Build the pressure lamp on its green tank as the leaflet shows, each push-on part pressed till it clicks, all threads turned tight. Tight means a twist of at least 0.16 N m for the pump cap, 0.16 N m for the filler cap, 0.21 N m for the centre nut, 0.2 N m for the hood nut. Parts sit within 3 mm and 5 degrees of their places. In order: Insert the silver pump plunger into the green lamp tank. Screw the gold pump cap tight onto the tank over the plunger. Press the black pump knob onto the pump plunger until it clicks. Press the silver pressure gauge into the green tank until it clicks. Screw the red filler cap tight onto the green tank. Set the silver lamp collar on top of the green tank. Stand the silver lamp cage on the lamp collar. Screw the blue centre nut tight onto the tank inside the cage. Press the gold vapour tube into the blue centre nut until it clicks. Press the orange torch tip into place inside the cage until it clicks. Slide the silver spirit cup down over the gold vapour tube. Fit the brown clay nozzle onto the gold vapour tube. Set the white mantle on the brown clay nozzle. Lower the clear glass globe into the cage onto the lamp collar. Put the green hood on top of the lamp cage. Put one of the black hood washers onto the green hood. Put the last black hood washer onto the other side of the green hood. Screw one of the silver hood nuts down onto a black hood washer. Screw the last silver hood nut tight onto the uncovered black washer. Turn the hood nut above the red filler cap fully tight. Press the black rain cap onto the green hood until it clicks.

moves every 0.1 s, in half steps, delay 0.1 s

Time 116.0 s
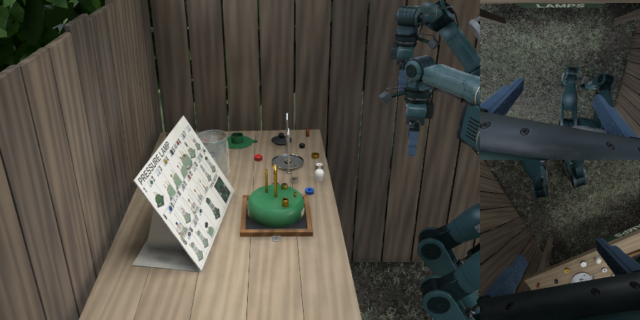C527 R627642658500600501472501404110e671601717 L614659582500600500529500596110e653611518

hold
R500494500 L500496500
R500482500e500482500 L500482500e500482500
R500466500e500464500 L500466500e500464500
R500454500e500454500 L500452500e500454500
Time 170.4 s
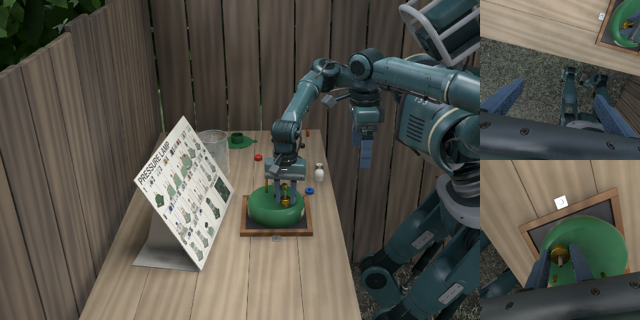C527 R526697574500600499400500501031e560625639 L565637526500600500505500600110e618589473

R500500500500398500500
R500500500500398500500
R500502500500400500500
R500502500500398500500
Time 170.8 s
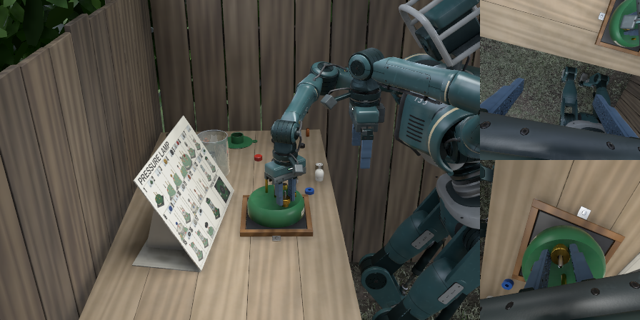C527 R526697574500600500421500439031e559627640 L565637526500600500505500600110e618589473

R500500500500398500500
R500500500500412500490
R500500500500484500500
R500500500500560500500e501488496
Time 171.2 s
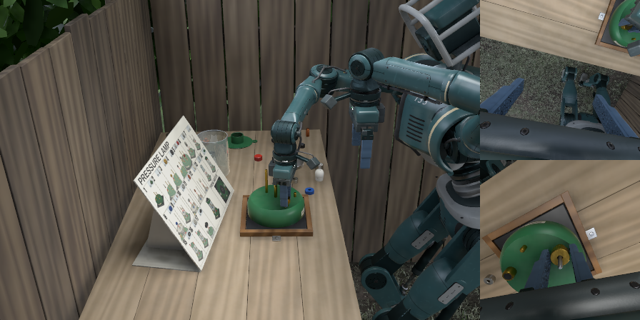C527 R526697574500600500473500404028e559629640 L565637526500600500505500600110e618589473

R500500500500594500500
R500500500500600500500
R500500500500602500493
R500500500500492500504
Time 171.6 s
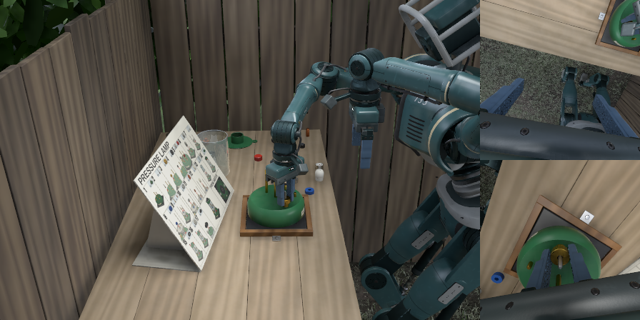C527 R526697573500600500419500441028e559627640 L565637526500600500505500600110e618589473

hold
hold
R500500500500498500504
hold
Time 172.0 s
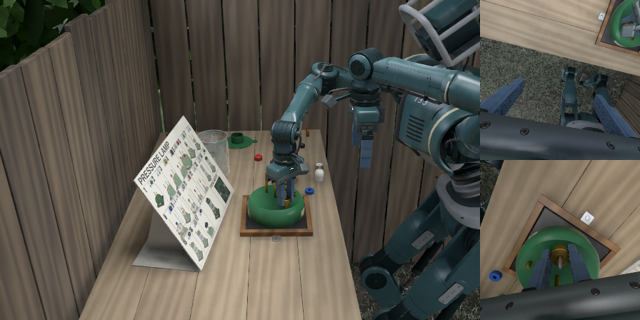C527 R526697573500600499427500431027e559628640 L565637526500600500505500600110e618589473

R500500500500502500492
R500500500500510500500
R500500500500520500500
R500500500500518500500
hold
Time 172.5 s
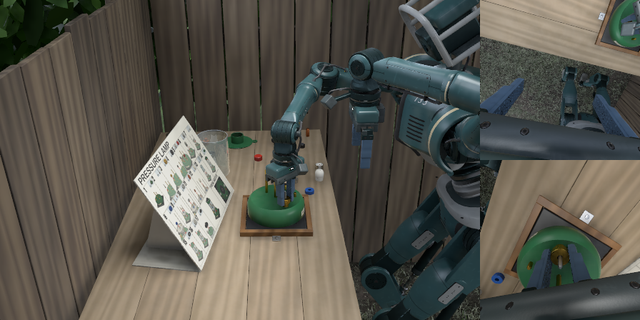C527 R526697573500600499423500437027e559628640 L565637526500600500505500600110e618589473

hold
R500500500500508500500
R500500500500518500500
R500500500500520500500
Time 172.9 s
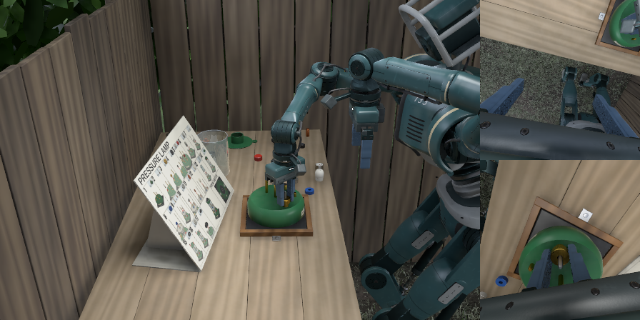C527 R526697573500600499418500442027e559627640 L565637526500600500505500600110e618589473

R500500500500520500500
hold
hold
R500500500500502500500
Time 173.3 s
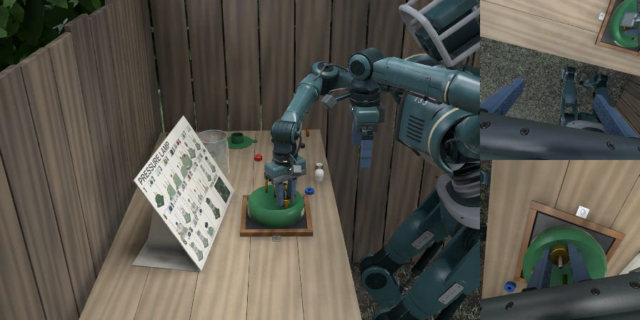C527 R526697573500600499413500451027e559627640 L565637526500600500505500600110e618589473

hold
hold
R500500500500510500500
R500500500500516500500
R500500500500512500500
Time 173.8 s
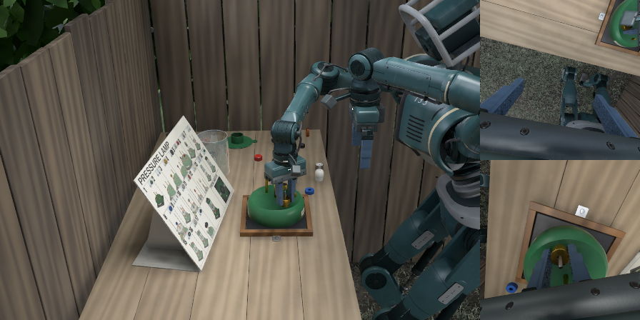C527 R526697573500600499410500456027e559627640 L565637526500600500505500600110e618589473

hold
hold
R500500500500502500510
hold
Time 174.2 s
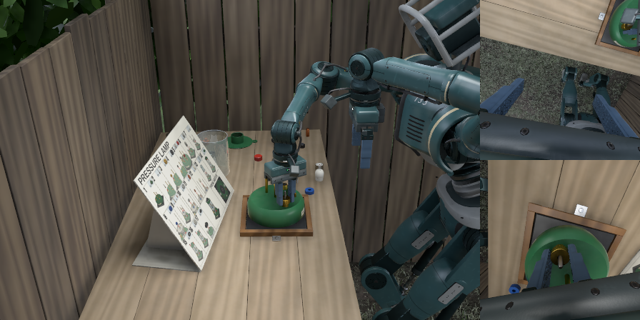C527 R526697573500600499410500457028e559627640 L565637526500600500505500600110e618589473

hold
hold
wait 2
R500466500
R500432500
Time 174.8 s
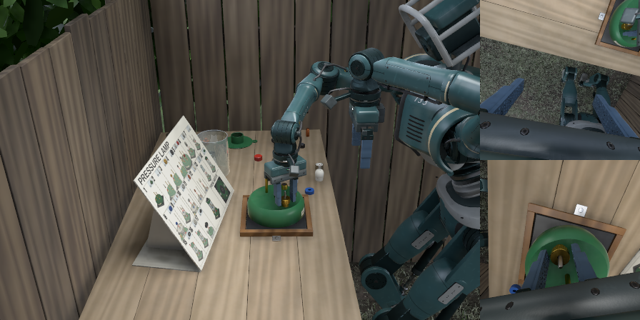C527 R526697573500600500409500458037e560626640 L565637526500600500505500600110e618589473

R499406502
R504398505
R510400523
R522414544501500498507e514446548
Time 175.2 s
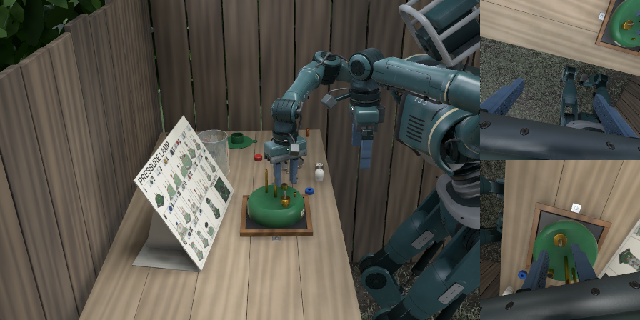C527 R526679574500600499409500458037e561618641 L565637526500600500505500600110e618589473

R535450570e515456577
R544486587
R549510598
R549518598
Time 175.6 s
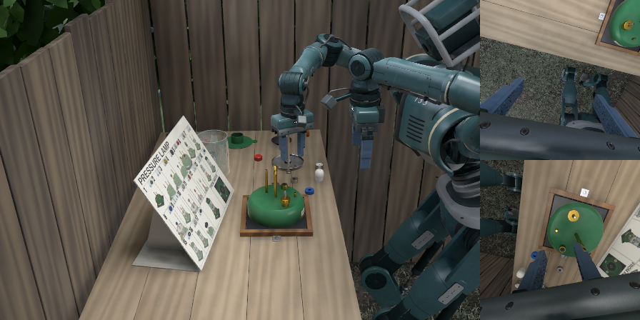C527 R533667588500600500409500458044e564609657 L565637526500600500505500600110e618589473

R549522598
R546522598500498500500
R543522601
R541522602e552510593
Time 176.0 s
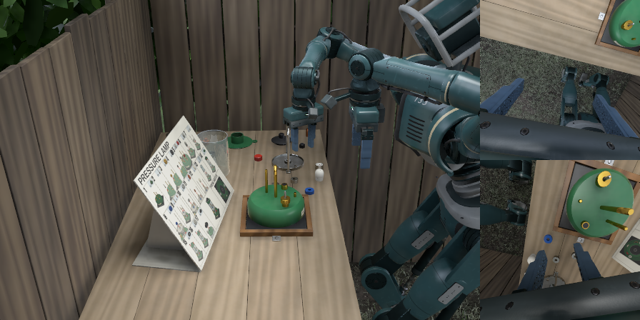C527 R542671609499600499409499458044e570610680 L565637526500600500505500600110e618589473

R538522602e559512588
R532520603e564520587
R527520606e569526581
R523522605e573530573
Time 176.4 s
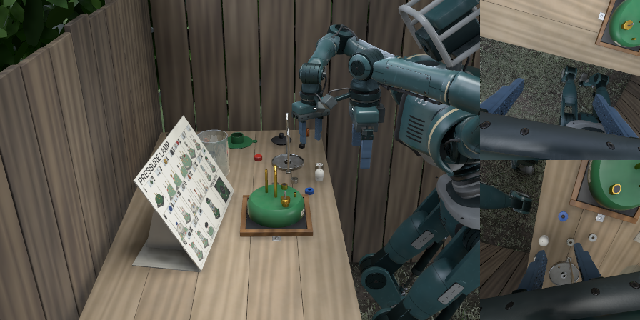C527 R550675631499600499410499457044e583613700 L565637526500600500505500600110e618589473

R517520606e576534565
R513522608e579534558
R506522608e576532548
R501520607
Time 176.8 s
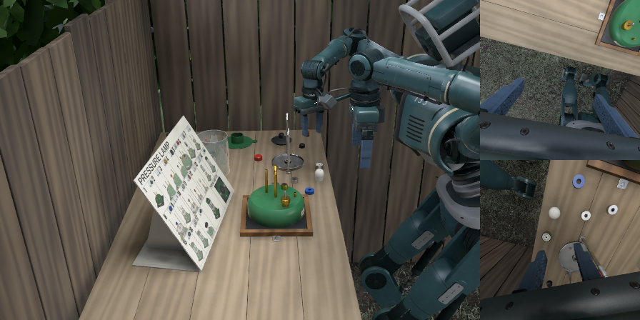C527 R554680655499600500410499457044e600620715 L565637526500600500505500600110e618589473

R499518607
R497520609503498500500
R496520608
R494520606
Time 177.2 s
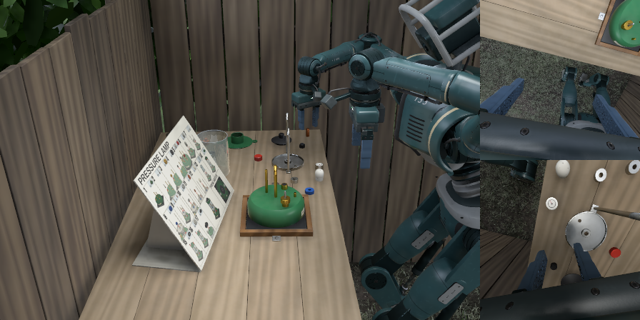C527 R553684678500600500410500457044e615627723 L565637526500600500505500600110e618589473

R494526606
R493536601
R495562572
R498584542
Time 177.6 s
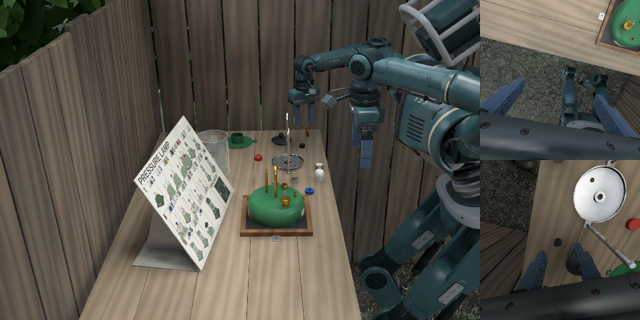C527 R552690701500600501410500457044e623632725 L565637526500600500505500600110e618589473

R501588518
R499572504
R498540499
hold
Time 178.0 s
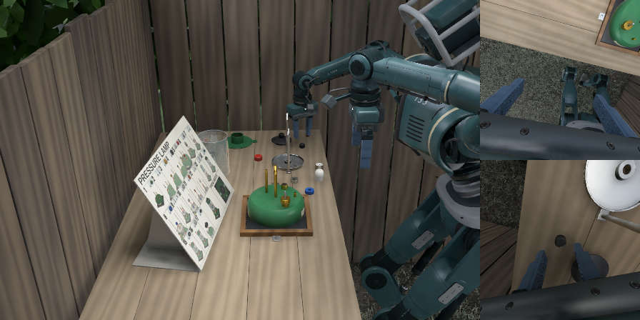C527 R552708707500600501410501456044e622635725 L565637526500600500505500600110e618589473

R501500498
hold
R500504500
R501520498e494494498 Le499500502
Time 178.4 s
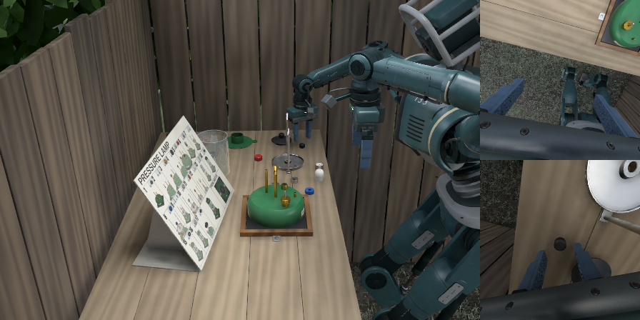C527 R552709706500600501410500456044e622635725 L565637526500600500505500600110e618589473

R502536497500500500487
R500534497499500502500
R500526500
R500514500
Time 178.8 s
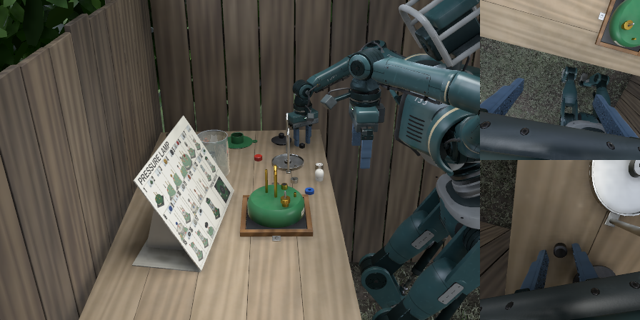C527 R552715706500600501410500456034e621635725 L565637526500600500505500600110e618589473

hold
hold
R500500500500500500479
hold
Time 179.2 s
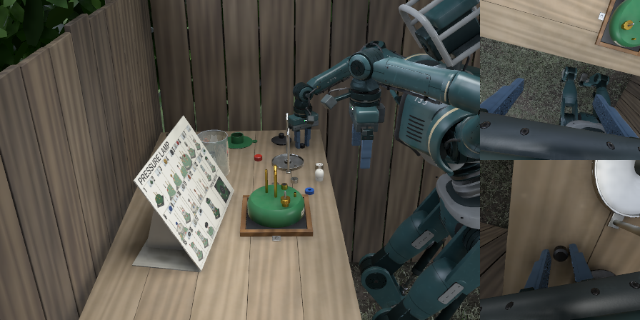C527 R552717706499600500410500456031e620635725 L565637526500600500505500600110e618589473

hold
hold
hold
hold
R504476485
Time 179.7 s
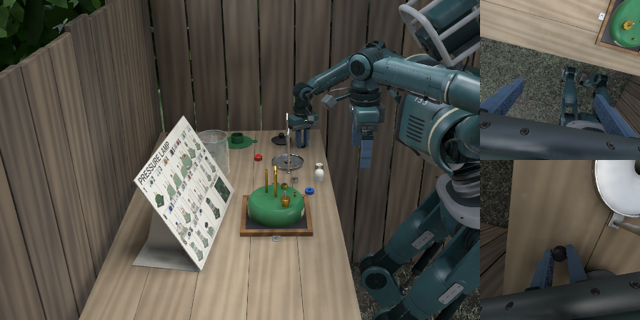C527 R552717706499600500410500456021e620635725 L565637526500600500505500600110e618589473

R510456464
R518458433
R525472408
R529478396
